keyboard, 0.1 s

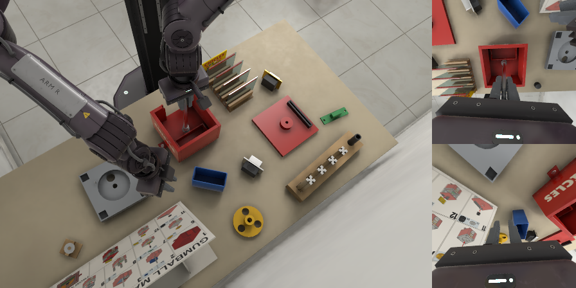R -61 866 213, 35 93 -6, 18 0 98, 19. L -28 786 409, 0 100 0, -88 0 -47, 11. Base. Camera 1783, 6 93 35, 100 -7 0

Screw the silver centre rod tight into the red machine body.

L> z15
